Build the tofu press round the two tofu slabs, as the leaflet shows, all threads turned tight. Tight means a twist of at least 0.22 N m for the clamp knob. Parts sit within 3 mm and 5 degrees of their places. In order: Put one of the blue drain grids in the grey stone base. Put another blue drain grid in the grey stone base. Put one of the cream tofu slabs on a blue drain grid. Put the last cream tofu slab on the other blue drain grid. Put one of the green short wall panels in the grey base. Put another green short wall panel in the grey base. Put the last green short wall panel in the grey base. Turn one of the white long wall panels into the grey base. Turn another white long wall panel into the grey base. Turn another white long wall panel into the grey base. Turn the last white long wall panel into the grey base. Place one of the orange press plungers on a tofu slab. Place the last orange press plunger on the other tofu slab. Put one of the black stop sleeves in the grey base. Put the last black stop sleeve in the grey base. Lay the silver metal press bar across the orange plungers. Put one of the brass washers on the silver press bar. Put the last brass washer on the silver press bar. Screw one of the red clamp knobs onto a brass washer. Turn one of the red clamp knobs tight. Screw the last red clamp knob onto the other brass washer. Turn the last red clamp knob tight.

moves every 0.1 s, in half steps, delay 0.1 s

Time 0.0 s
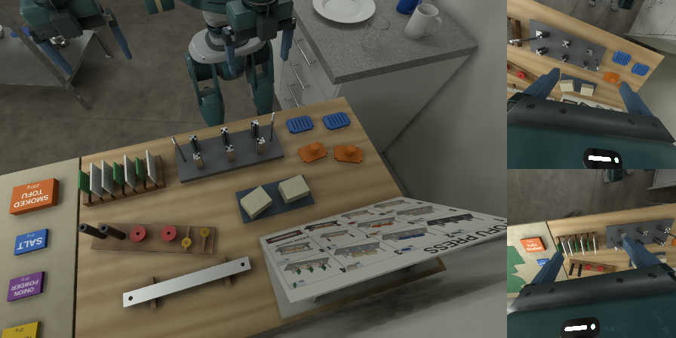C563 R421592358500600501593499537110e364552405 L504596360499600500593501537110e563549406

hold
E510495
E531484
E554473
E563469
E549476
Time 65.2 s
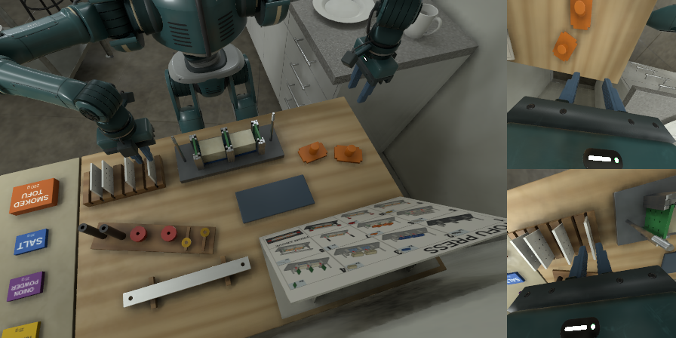C563 R429646330500600500597500526017e358588356 L570626368500600500473500596042e591581439

R500534500
R500528500
R500520500500500500483
hold
R500502500
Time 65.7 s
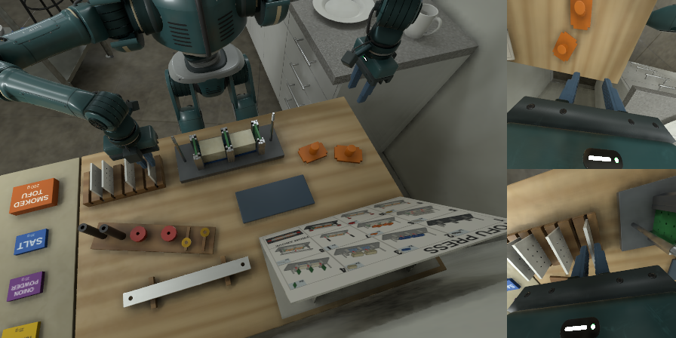C563 R429653330500600500596500526005e358590355 L570626368500600500473500596042e591581439

hold
R500498500
R500484500
R500464500
R500434500
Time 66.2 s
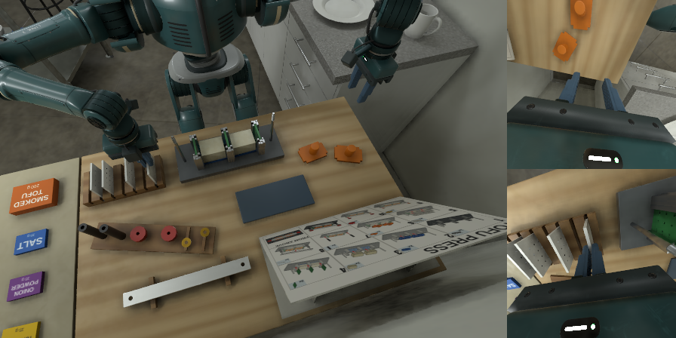C563 R429649330500600500597500526004e358589356 L570626368500600500473500596042e591581439

R501406502502502501500
R513390506502510501500e516452501
R529388508500518500500e531444494
R551400510500534500500e548444485
R573416514500548500500e566442479
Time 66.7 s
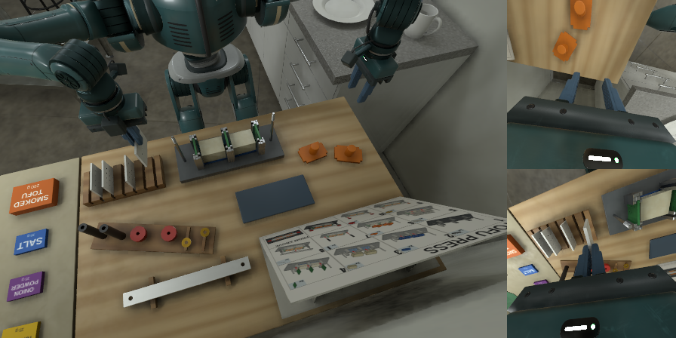C563 R435621331500600500599500510004e364576355 L570626368500600500473500596042e591581439

R586446518500558500500
R594472520500562500500
R596490519501564498500
R595498519499564498500e582466490
R595502519499564498500e583468494
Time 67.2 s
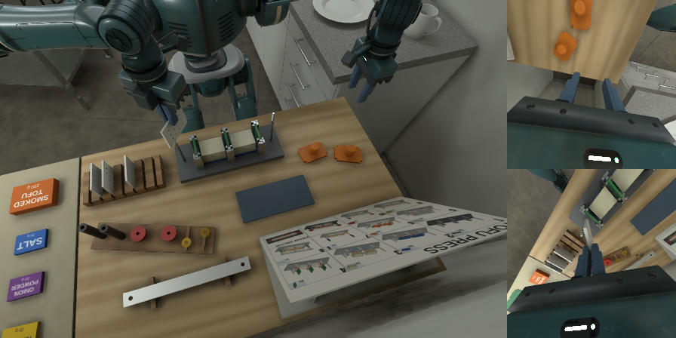C563 R460613336499600500588501453004e387564349 L570626368500600500473500596042e591581439

R595506519501564498500e586474497
R596524519501566498500
R593546518499564498500
R586568518499560498500
R577580516501552498500
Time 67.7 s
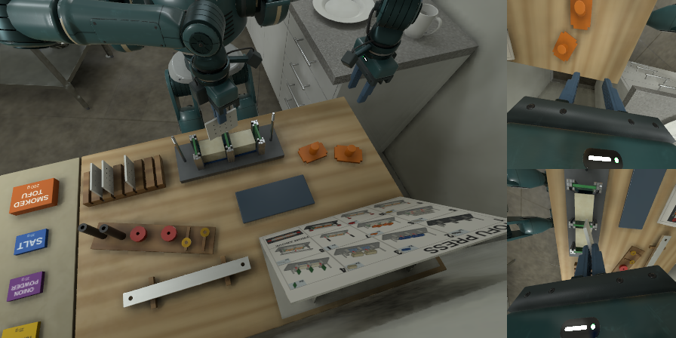C563 R486622342500600500545500411004e412562349 L570626368500600500473500596042e591581439

R556566510501538498500
R536546506501524498500
R516522502499512498500
hold
R500500500500500500500
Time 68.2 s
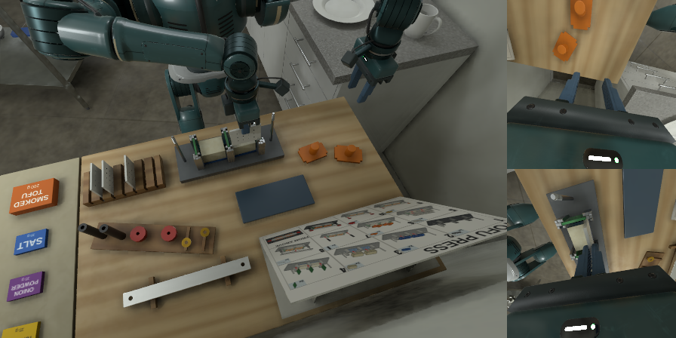C563 R495632343500600500526500403004e421565348 L570626368500600500473500596042e591581439

hold
hold
hold
R499502498
hold
R499504496502500501500
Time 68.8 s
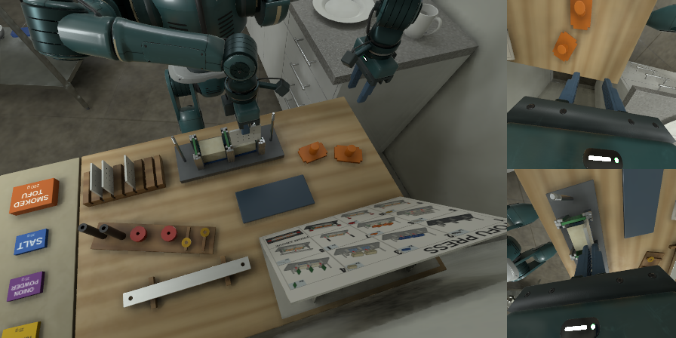C563 R495633343500600500526500403004e421566348 L570626368500600500473500596042e591581439

R499508498
R498510499
R500510500
R500510500
R500508500
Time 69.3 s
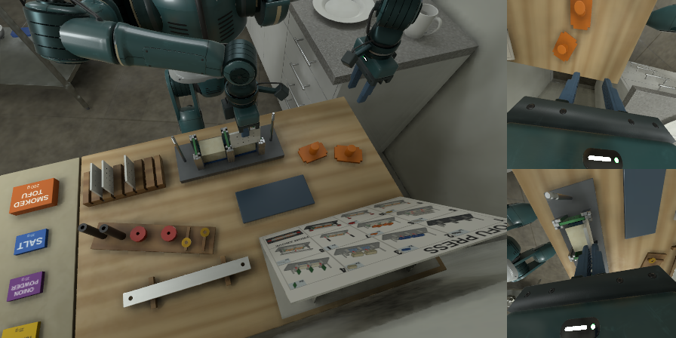C563 R495635342500600501526501403004e421567347 L570626368500600500473500596042e591581439

R500500500
R502494501
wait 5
R502502501
hold
R501504502
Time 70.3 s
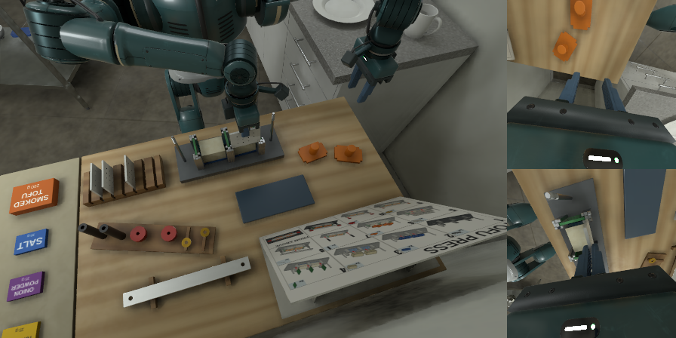C563 R495635343500600501526501403004e421567347 L570626368500600500473500596042e591581439

R499504502
R498502501
R498502499
R499502498
hold
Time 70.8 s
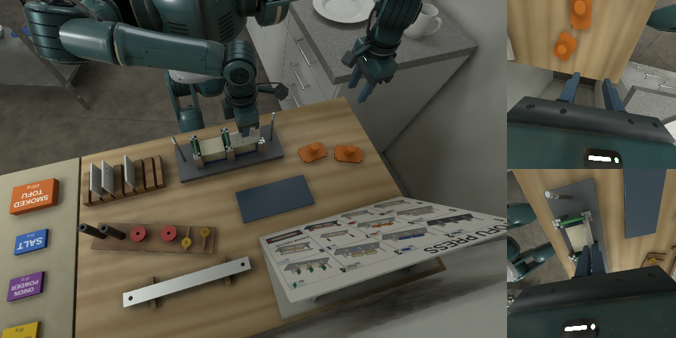C563 R494635343500600501526501403004e421567347 L570626368500600500473500596042e591581439

R503500497
R505500497
R506502502
R503502503
hold
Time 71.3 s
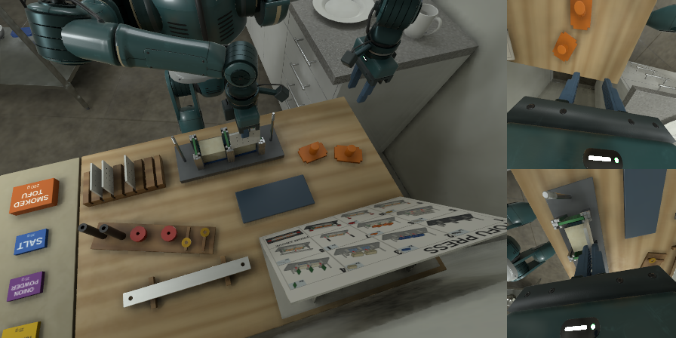C563 R495635342499600501526501403004e422567347 L570626368500600500473500596042e591581439

R501500502
hold
R502500501
R502500501
hold
R502502501
R502506501
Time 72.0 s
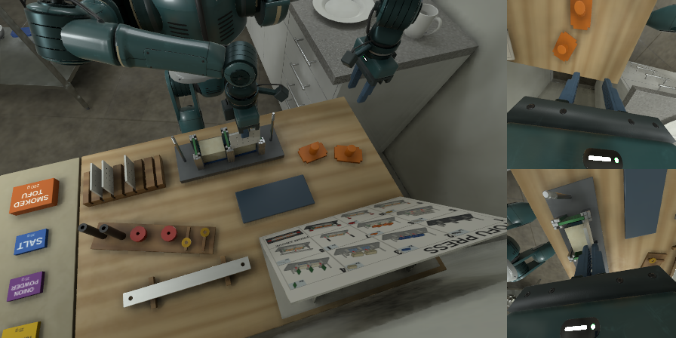C563 R494636342499600501526501403004e421567347 L570626368500600500473500596042e591581439

R500514500
R500526500
R502534501
R502540501
R502542501
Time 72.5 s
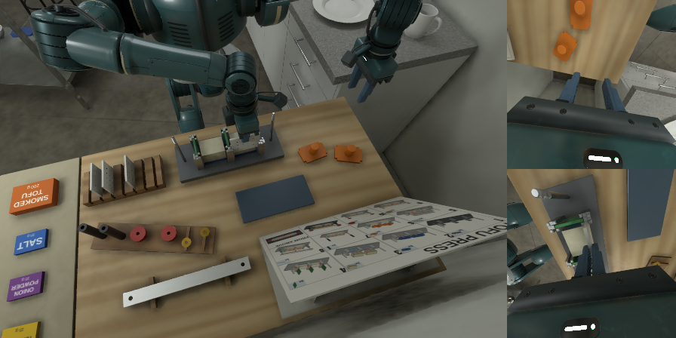C563 R494643342499600501526501403004e422571346 L570626368500600500473500596042e591581439

R502538501
R502532501
R502522501
R502512501500500500510
hold
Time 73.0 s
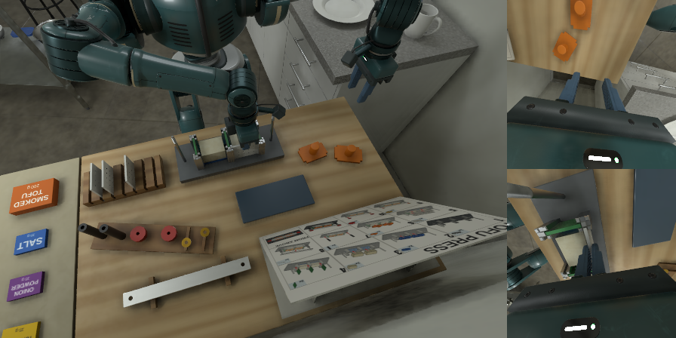C563 R494651343499600501526501403006e423574344 L570626368500600500473500596042e591581439

hold
hold
R498494499
R498478499
R492452498500496500503
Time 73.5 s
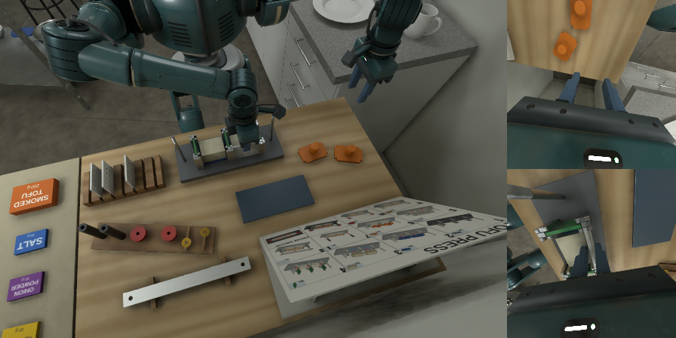C563 R494649343499600501526501403014e423573345 L570626368500600500473500596042e591581439

R473420494500484500500
R445408489500470500500
R413424484500454500500e409468505
R392448478500442500500
R382474475499434502500
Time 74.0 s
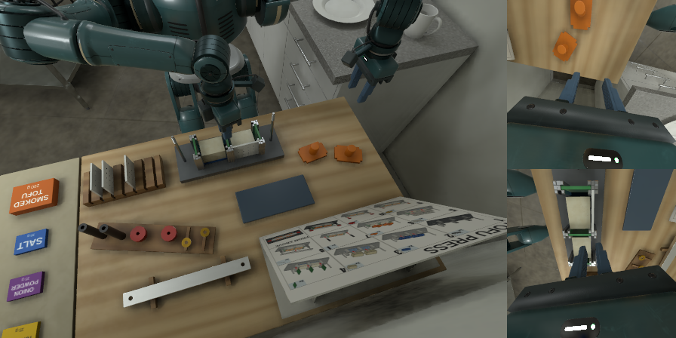C563 R477628339500600500557500418017e402566346 L570626368500600500473500596042e591581439

R377494473499432502500
R377502473499432502500e383528517
R376504475499430502500e388532527
R376502475501430502500e393538534
R374506475501432502500e399540542
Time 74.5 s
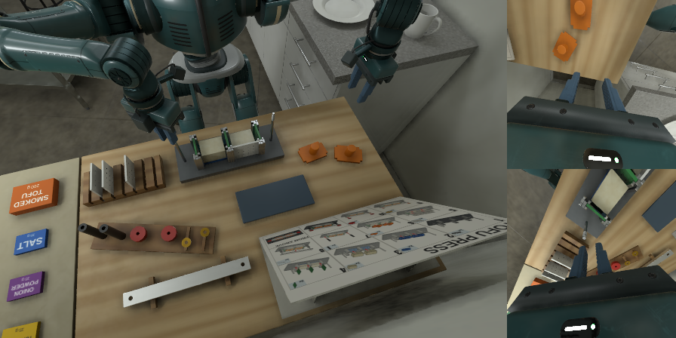C563 R443627332501600500596499471017e370574352 L570626368500600500473500596042e591581439

R377516473499432502500e407542548
R386532476499436502500
R408562480501448502500
R433578485501464504500
R465566492499482502500
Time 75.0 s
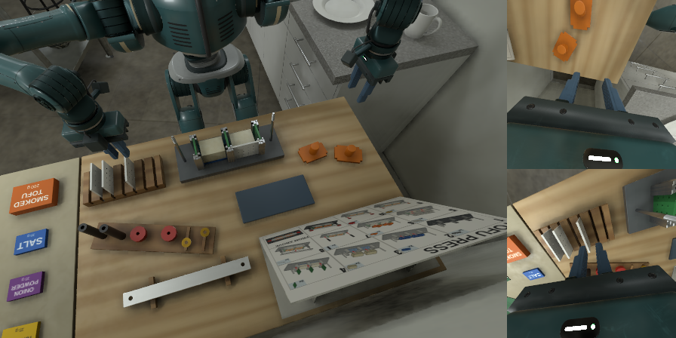C563 R416640327501600500597499523017e350587364 L570626368500600500473500596042e591582439

R490540497499494502500
R498518499
hold
hold
hold
hold
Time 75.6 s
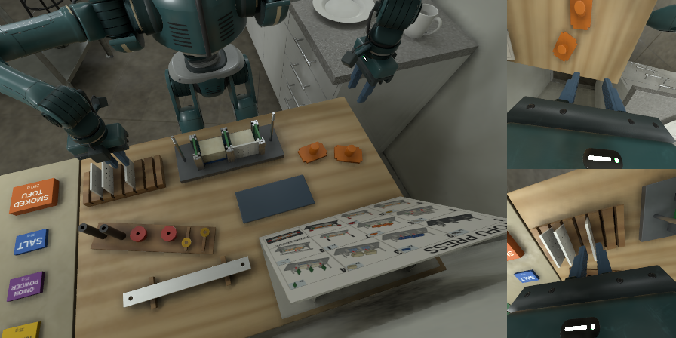C563 R414645326500600500597500526017e349589364 L570626368500600500473500596042e591582439

R501506498
R501514498
R501526498
R501534498
R500530500
R500520500500500500483
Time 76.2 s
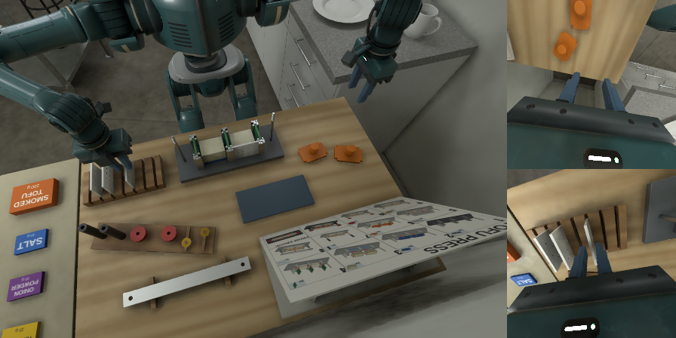C563 R414651326500600500597500526017e349591363 L570626368500600500473500596042e591582439

hold
hold
hold
hold
hold
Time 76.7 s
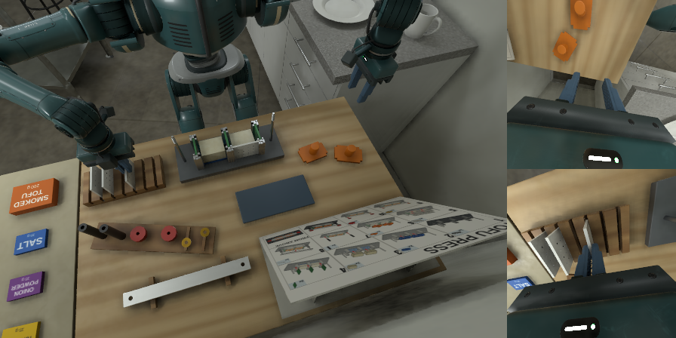C563 R414653326500600500597500526004e349592363 L570626368500600500473500596042e591582439

R500498500
R500482500e499488502
R503460503e501480502
R516426509500508500500e507472498
R531400515500520500500e517464490
R554394524500532500500e535450481
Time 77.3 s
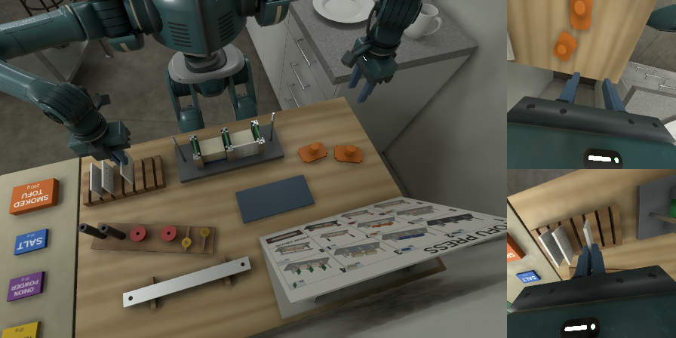C563 R418637328500600500598500519004e351585363 L570626368500600500473500596042e591581439

R572400531501542498500e551444473
R588408535501550498500e562436472
R594422541501556498500
R605444547501562498500
R613468549501566498500e593442479
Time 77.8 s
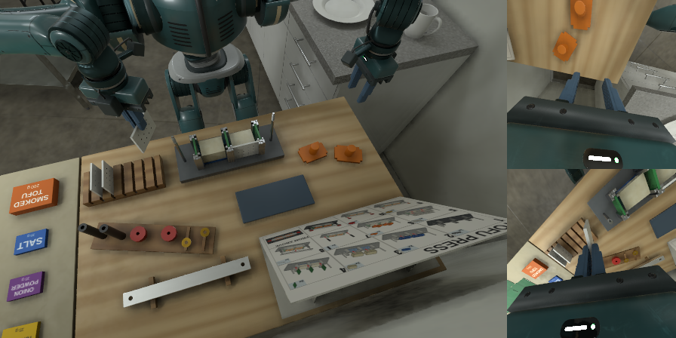C563 R442614338500600500595500469004e370568355 L570626368500600500473500596042e591581439

R617486548501568498500e600444485
R617500550501568498500e605452490
R615522549501568498500e606462493
R614544547501566498500e609474496
R604566542499562498500
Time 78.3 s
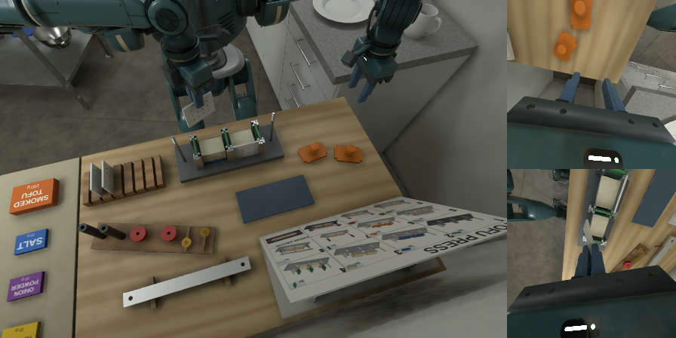C563 R474617352499600500557501418004e400556352 L570626368500600500473500596042e591581439

R592580536499554498500
R569570528501540496500
R545550517501528496500
R523528507499514498500
hold
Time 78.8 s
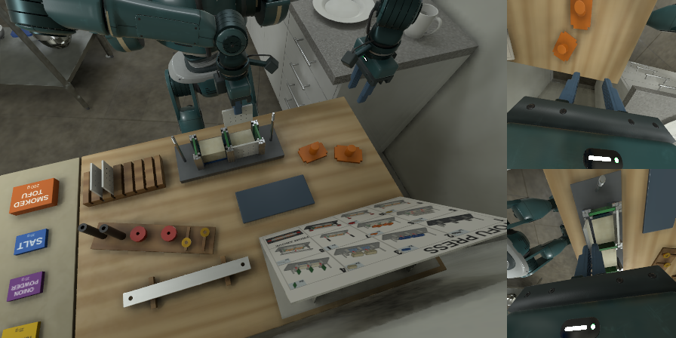C563 R491632358500600500526500403004e418558352 L570626368500600500473500596042e591581439

hold
R498500499
hold
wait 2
R498502499502500501500
R499502498
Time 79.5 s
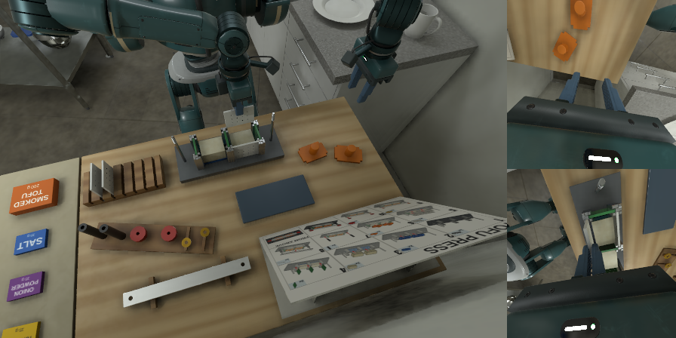C563 R490633358500600500526500403004e418558352 L570626368500600500473500596042e591581439

R499504498502500501500
R499506498
R499508498
R500510500
R500510500
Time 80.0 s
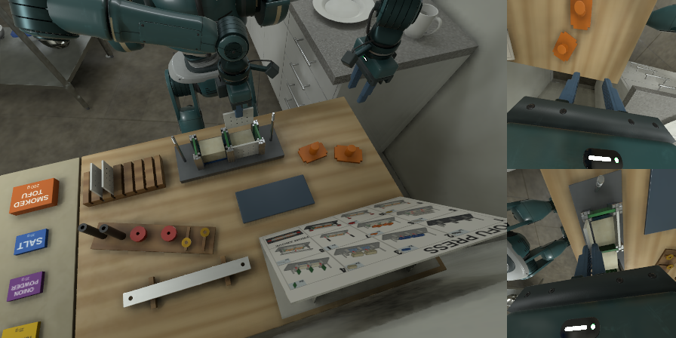C563 R490634358500600501526501403004e418559351 L570626368500600500473500596042e591581439

R500508500
R500504500
R500502500
R500502500
hold
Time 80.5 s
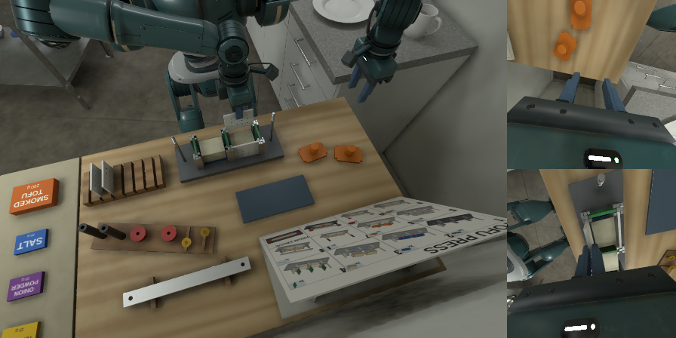C563 R490636358500600501526501403004e419560351 L570626368500600500473500596042e591581439

hold
hold
R500504500
R500512500
R500522500
R500530500e507508498
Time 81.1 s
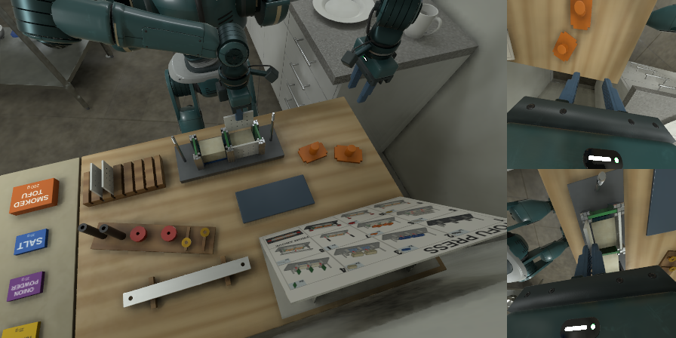C563 R490639358500600501526501404004e419561350 L570626368500600500473500596042e591581439

R500536500e509510496
R502540501e510514494
R502538501e510514493
R500534500e508514494
R500524500e505510495
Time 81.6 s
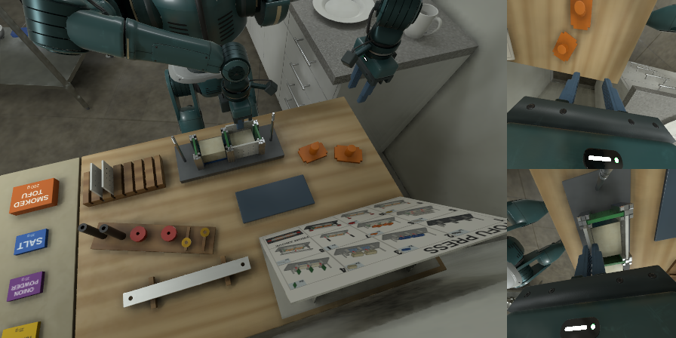C563 R490649358500600501526501403004e422564349 L570626368500600500473500596042e591581439

R500514500500500500510e503506497
R500506500e502502499
hold
hold
R500498500
R500482500
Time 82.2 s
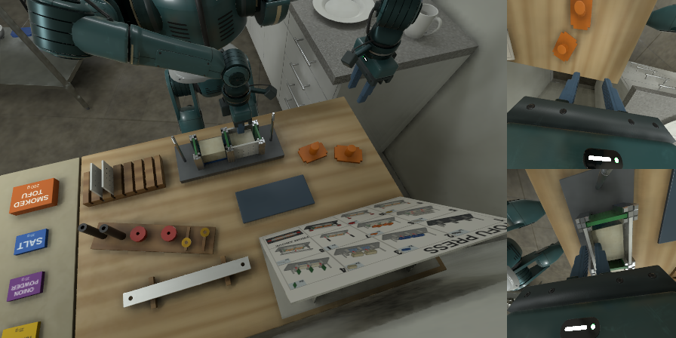C563 R490651358500600501526501403014e422565348 L570626368500600500473500596042e591581439

R496460499500498500503
R477430492500490500500
R455408483500480500500
R427416471500464500500
R401440459500452500500e389494504
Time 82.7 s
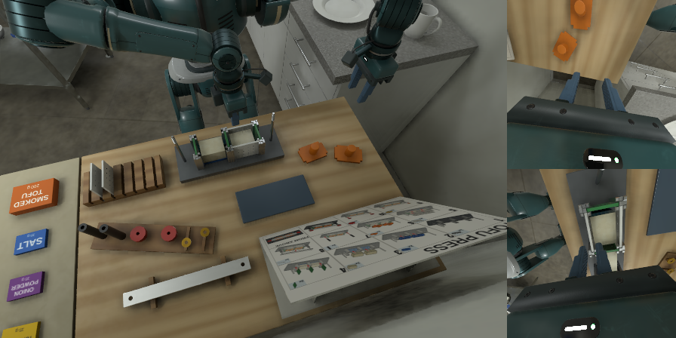C563 R483634355500600501537501407017e407559350 L570626368500600500473500596042e591581439

R388470454499446502500
R380490453499442502500
R381500452499440502500
R381502452499440502500e390540523
R380502453501442504500e398540531
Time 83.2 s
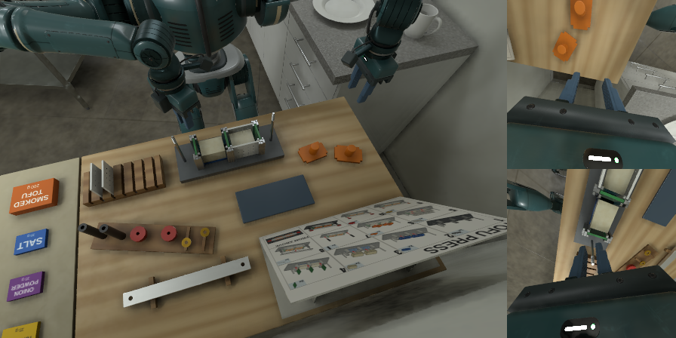C563 R452628343501600500580500440017e374567353 L570626368500600500473500596042e591581439

R378502453501442504500e402546537
R380504453499442502500e411548543
R380504453499440502500e420548546
R380510453499440502500e431548547
R384524455501444502500e441546546
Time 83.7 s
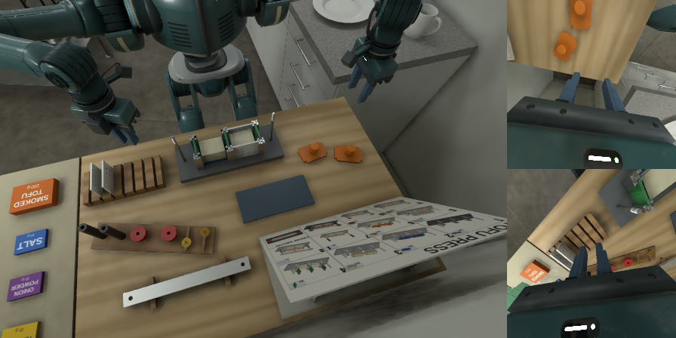C563 R419628330501600500600499492017e350580365 L570626368500600500473500596042e591581439

R403554462501454502500
R426578469499464502500
R459570482499480502500
R483548493499492502500
R496526499
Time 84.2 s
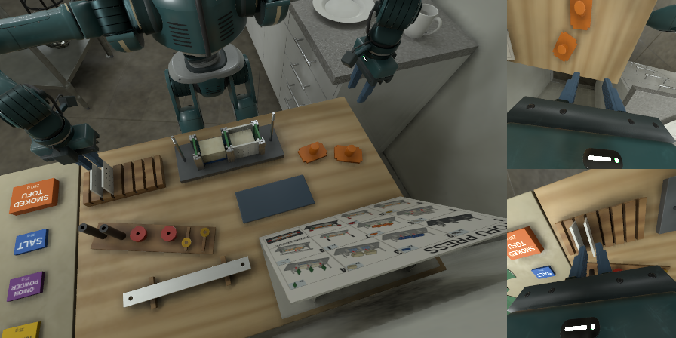C563 R400643323501600501597499525017e343590372 L570626368500600500473500596042e591581439

hold
hold
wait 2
R501506496
R504516495
R503528497
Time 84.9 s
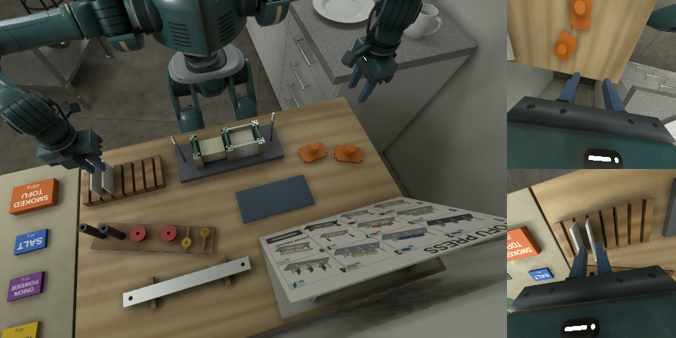C563 R400646322500600500597500526017e343591371 L570626368500600500473500596042e591581439

R500534500
R500528500
R500518500500500500483
R500510500
hold
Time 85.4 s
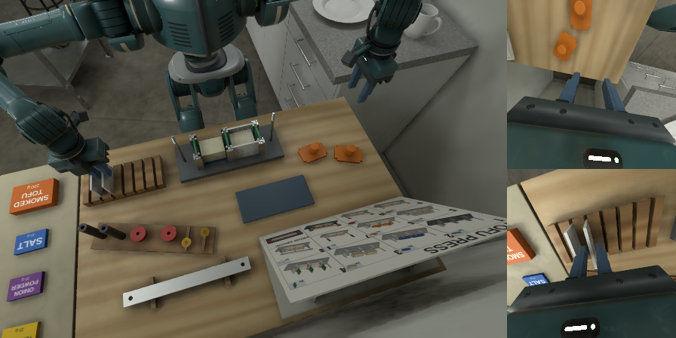C563 R400653322500600501597500526009e343592371 L570626368500600500473500596042e591581439

hold
R500496500
R500482500
R502462501
R513428504500508500500e507474496
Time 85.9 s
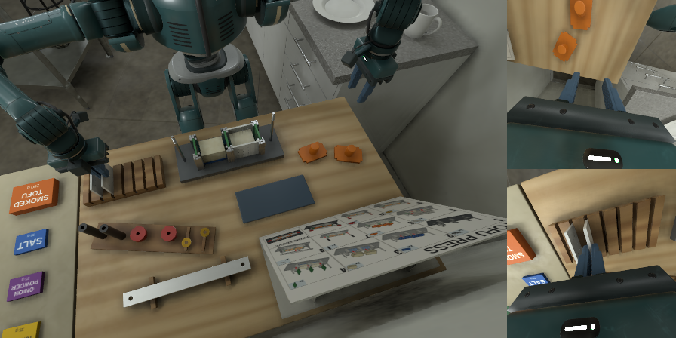C563 R400650322500600500597500526004e343591371 L570626368500600500473500596042e591581439

R527402508500518500500e515460490
R549394512500530500500
R570398516500542500500
R584406518500552500500
R594418520500558500500e562434466
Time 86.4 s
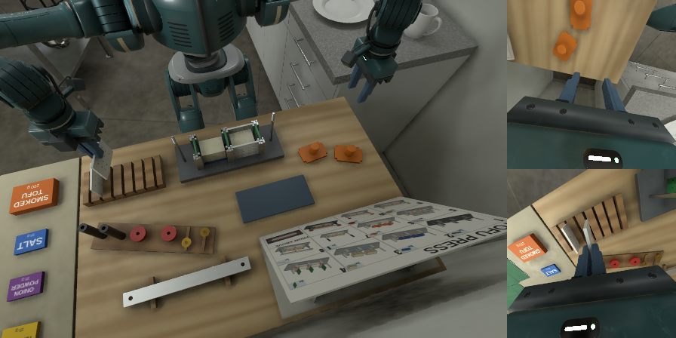C563 R413624325500600500600500498004e352578364 L570626368500600500473500596042e591581439

R602442521501562498500e569436468
R606470522501566498500e573446469
R608488522501568498500e579454471
R610500523499568498500e582458475
R610522523499568498500e586468477
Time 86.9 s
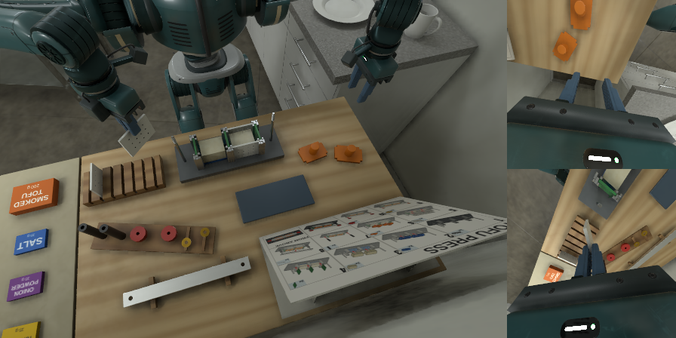C563 R441613331499600501580501440004e374563356 L570626368500600500473500596042e591581439

R606542522499568498500e588480475
R598566520501562498500e586492475
R589582517501556498500
R565572512499542498500
R541550508499526498500
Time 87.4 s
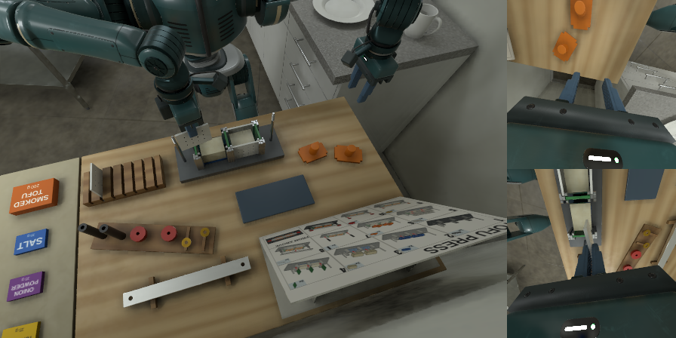C563 R468628336499600501534501406004e397561349 L570626368500600500473500596042e591581439

R520526504501512498500
R506508500501504498500
hold
hold
hold
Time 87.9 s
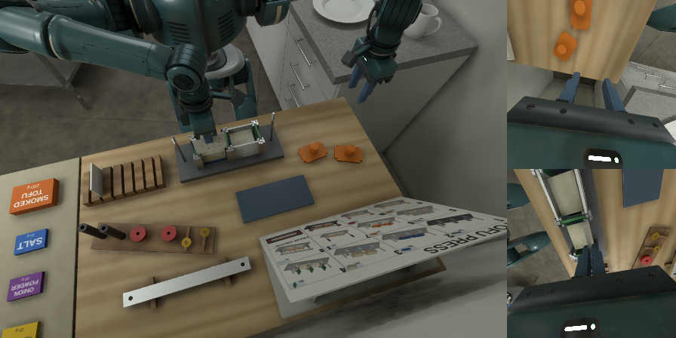C563 R472633337500600500526500403004e399562348 L570626368500600500473500596042e591581439

hold
R501502498
R502504499
R502506499
R502506499
R502508499
R501508498
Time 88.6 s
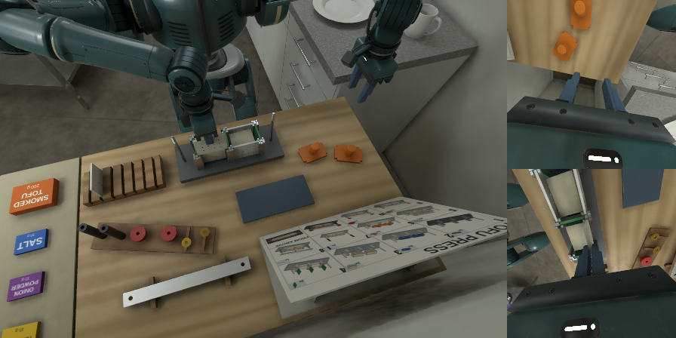C563 R472634336500600500526500403004e400563348 L570626368500600500473500596042e591581439

R500508500
R500508500
hold
R500502500
hold
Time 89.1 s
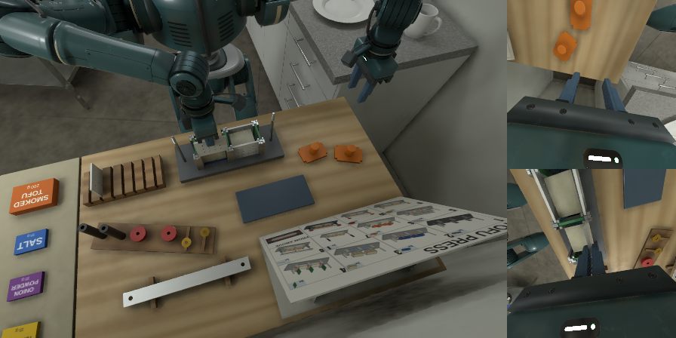C563 R472636336500600500526500403004e400563348 L570626368500600500473500596042e591581439

hold
hold
R500504500
R500512500
R500522500
R500532500
